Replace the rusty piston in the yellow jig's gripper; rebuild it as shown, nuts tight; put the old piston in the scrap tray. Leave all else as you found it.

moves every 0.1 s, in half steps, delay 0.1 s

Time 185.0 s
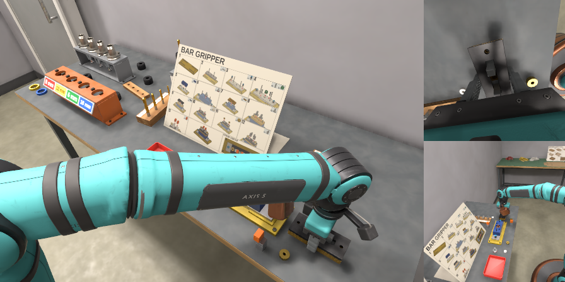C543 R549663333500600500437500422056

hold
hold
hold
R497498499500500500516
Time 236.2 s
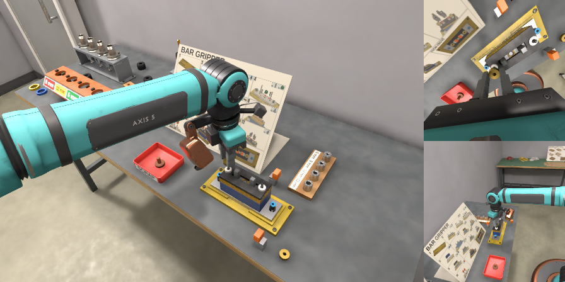C543 R498635374500600501546501411023

R498514497
R497508499
hold
R497500499
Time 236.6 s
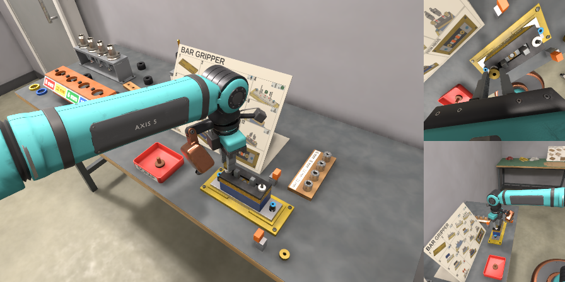C543 R498638374500600501546500411023

hold
hold
R497500499500546500500
R497500499500592500500
R497500499500628500500
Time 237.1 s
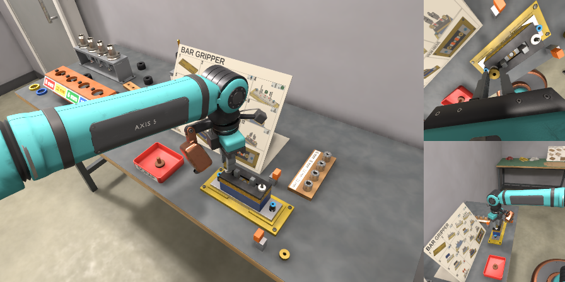C543 R498638374500600500535500406023

R497500499500640500500
R497500499500642500500
R497500499501644502500
R497500499501644502500
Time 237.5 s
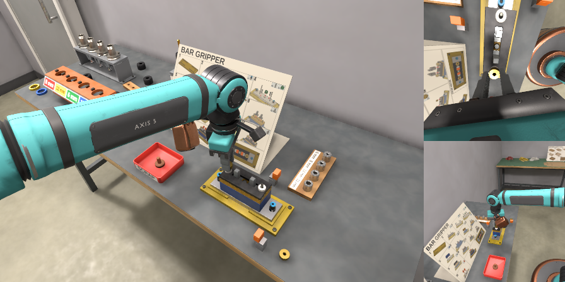C543 R498638374501600500457500410023

R497500499501644502500
R497500499500644500500
R497500499500644500500
R497500499500644500500
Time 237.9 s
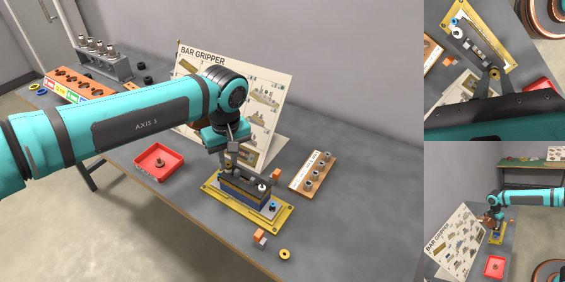C543 R498638374500600500404500471023

R497500499502644499500
R497500499502644499500
R497500499502644499500
R497500499500644500500
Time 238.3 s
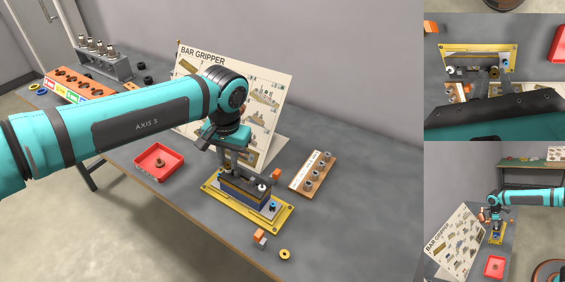C543 R498638374500600500415500552023

R497500499500644500500
R497500499500644500500
R497500499500644500500
R497500499500644500500
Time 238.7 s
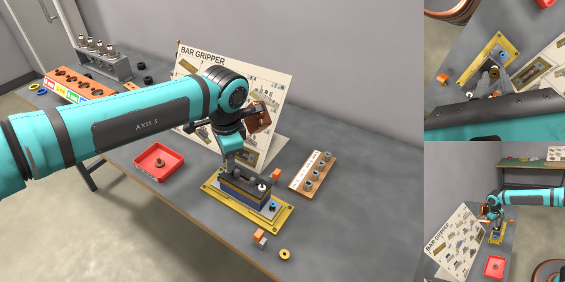C543 R498638374500600500481500598023

R496500500500644500500
R497500499500644500500
R497500499500644500500
R497498499500644500500
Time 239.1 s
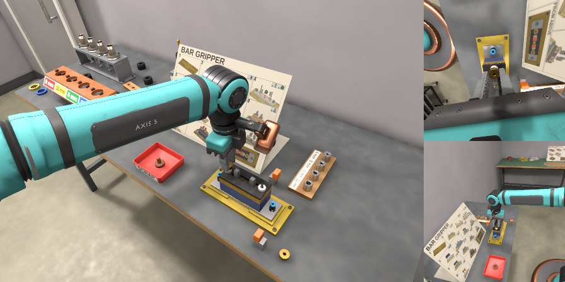C543 R498638374500600500560500580023

R497498499500644500500
R496498500500642500500
R496498500500642500500
R497498499500642500500
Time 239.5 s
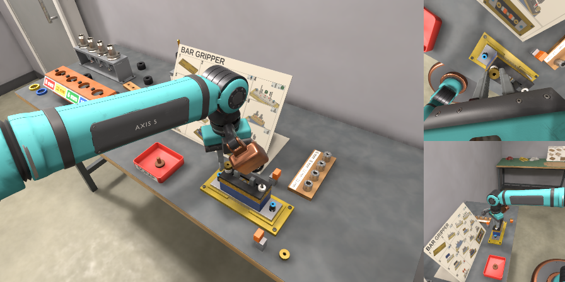C543 R498638374500600500600500509023

R497498499500636500500
R497498499500596500500
R497498499500552500500
hold
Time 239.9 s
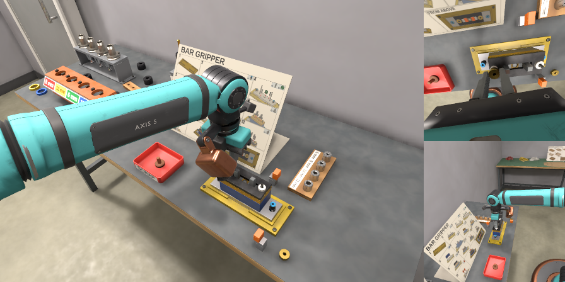C543 R498638374500600500582500442023

hold
hold
hold
R497498499500500500510
R497498499500500500505
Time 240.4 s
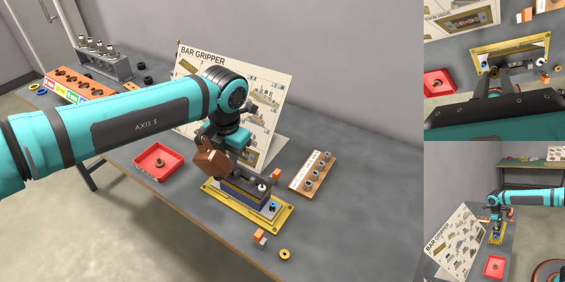C543 R498638374500600500579500439023

hold
R497498499
R497498499500476500500
R497496499500436500500
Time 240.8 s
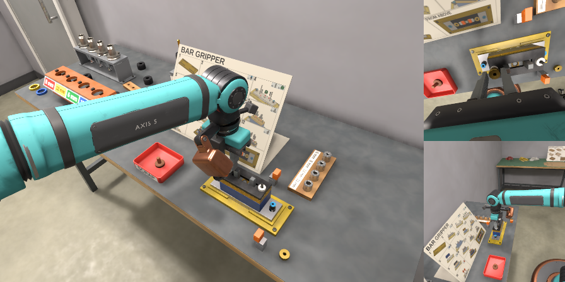C543 R498638374500600500579500439028

R497494499500398500500
R499496498500376500500
R499496498500370500500
R499498498500368500500
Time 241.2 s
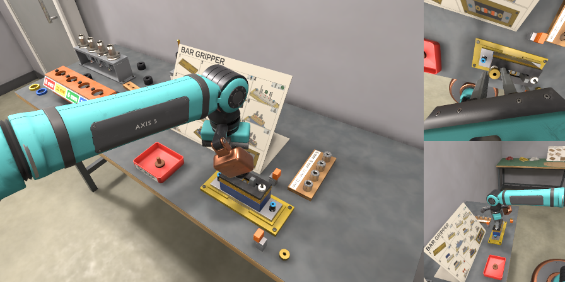C543 R498638374500600500600500492028

R497498499502368499500
R497498499502368499500
R496498498502368499500
R497496499499368498500
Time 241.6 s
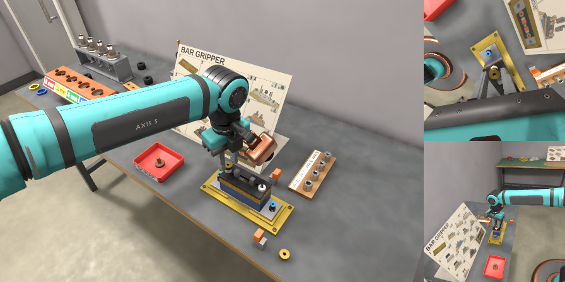C543 R498638374500600500577500564028

R497496499499368498500
R497496499500368500500
R499498498500368500500
R499498498502368499500
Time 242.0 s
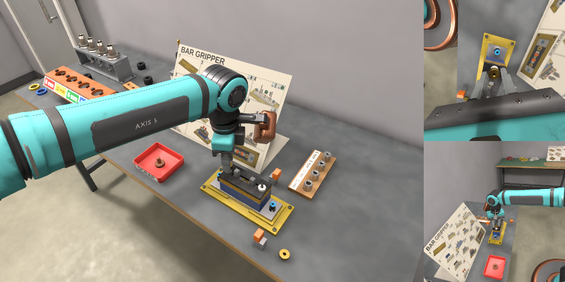C543 R498638374500600500510500599028

R499498498502368499500
R496498498500368500500
R497498499500368500500
R497498499500368500500
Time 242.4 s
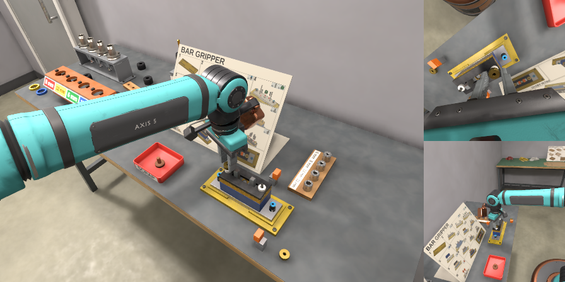C543 R498638374501600500438501578028

R499496498501368502500
R499496498501368502500
R499496498500368500500
R497498499500368500500
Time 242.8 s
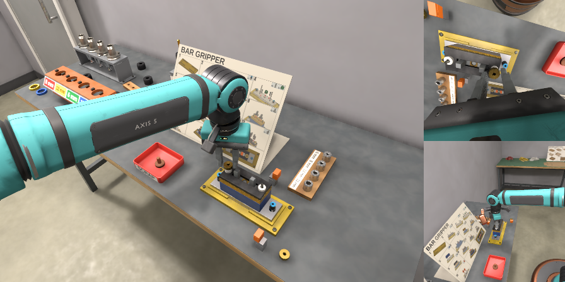C543 R498638374500600500401500512028

R497498499500368500500
R497498499500368500500
R497498499500368500500
R497498499500368500500
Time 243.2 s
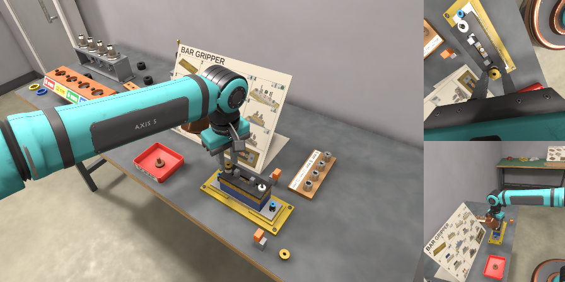C543 R498638374500600500421501439028

R499498498500392500500
R499496498500432500500
hold
hold
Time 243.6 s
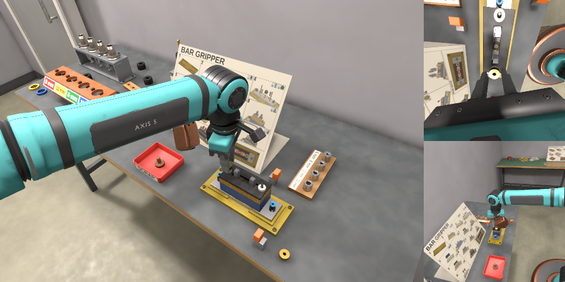C543 R498638374500600501466501406028

R497498499
hold
R497498499500500500472
hold
hold
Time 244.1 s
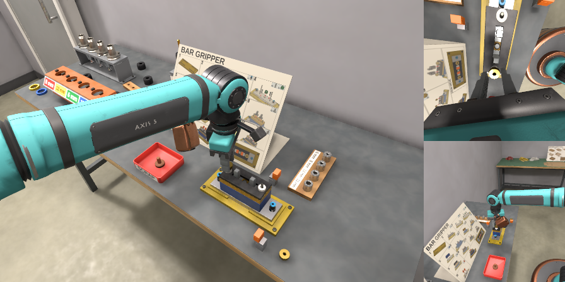C543 R498638374500600500468500405023

hold
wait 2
R499498498500544500500
R499498498500586500500
R499498498500620500500
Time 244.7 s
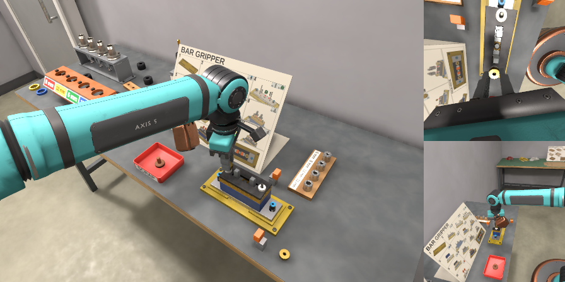C543 R498638374500600500463500407022

R497498499500628500500
R496498498500632500500
R496498498500632500500
R496498498500632500500
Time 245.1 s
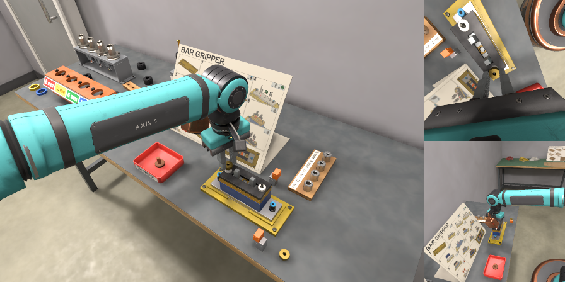C543 R498638374500600500411500454022

R496498498500632500500
R496498498500632500500
R496498498500632500500
R496498498500632500500
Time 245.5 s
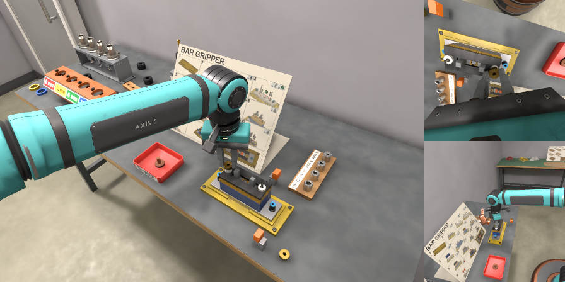C543 R498638374500600500405500530022

R496498498500632500500
R496498498500632500500
R496498498500632500500
R496498498500632500500
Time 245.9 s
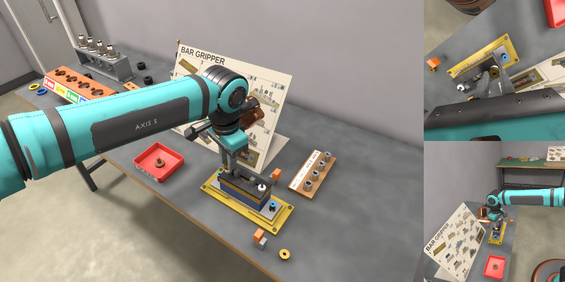C543 R498638374500600500452500588022

R495498499500632500500
R495498499500632500500
R495498499500632500500
R496498500501632502500
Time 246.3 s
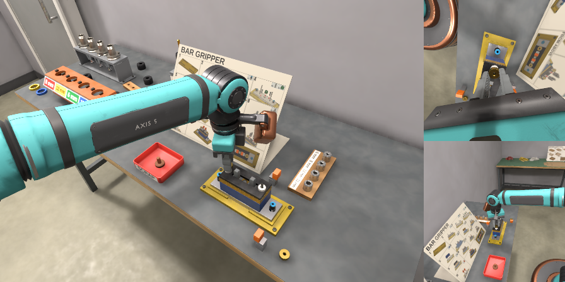C543 R498638374501600500528500596022

R496498500501632502500
R496498500500632500500
R496498500500632500500
R496498500500632500500
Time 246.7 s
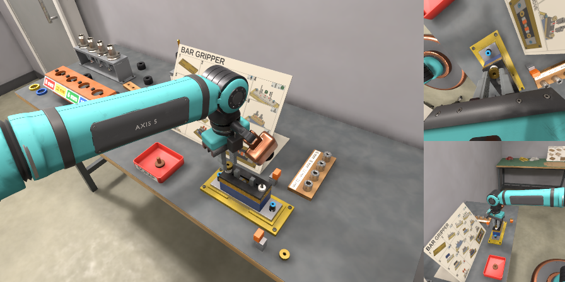C543 R498638374500600500587500549022

R496498500500632500500
R497498499500632500500
R497498499502626499500
R497498499502590499500
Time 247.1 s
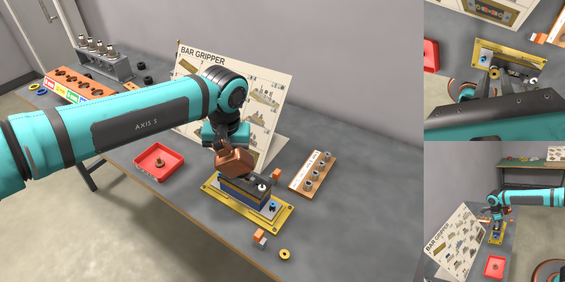C543 R498638374500600500597500475022

R497498499502548499510
R497498499500516500506
hold
hold
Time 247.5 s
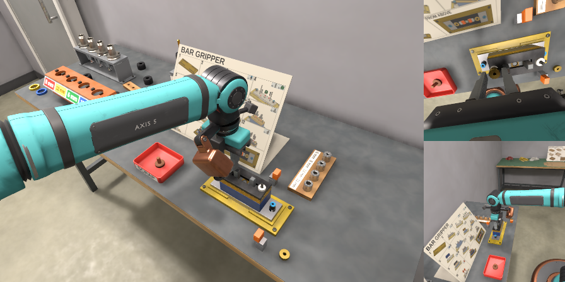C543 R498638374500600500579500439028

R497498499500492500500
R497496499500456500500
R497496499500414500500
R497496499500382500500
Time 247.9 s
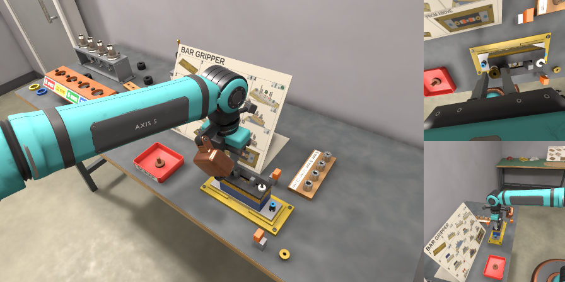C543 R498638374500600500583500445028

R499498498500370500500
R499498498500368500500
R499498498500366500500
R497496499500366500500
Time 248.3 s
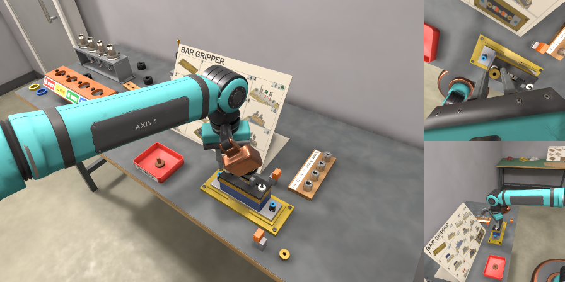C543 R498638374500600500599500512028

R497496499502366499500
R497498499502366499500
R497498499500366500500
R497498499500366500500
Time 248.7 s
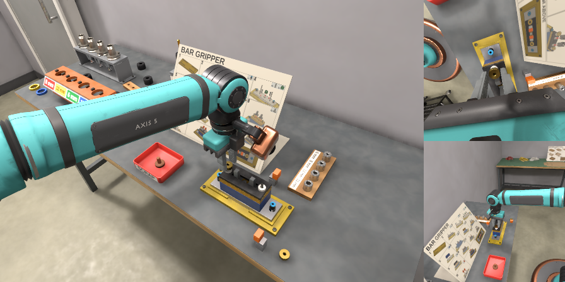C543 R498638374500600500561500579028

R497498499500366500500
R499498498500366500500
R499496498502366499500
R499496498500366500500
